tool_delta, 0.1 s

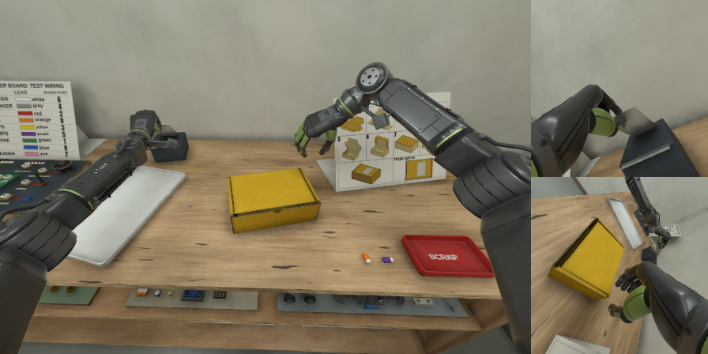R 139 321 510, -1 97 24, -100 1 -9, 36, tips 15 21 124, 21 73 125, 4 72 125, -13 73 122, -27 76 109. L -388 332 701, -14 57 81, 9 82 -56, 0, tips 15 -41 124, 17 -52 125, 6 -45 63, -10 -41 57, -22 -41 51. Base. Head -2 39. Camera 483, 0 63 78, 100 0 0

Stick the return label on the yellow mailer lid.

R500500500500500500499t500500500i500499500m500500499r500499500l500500500 L501471482t500494498i501508497m500500500r500500500l501500500 B500500500 E500500
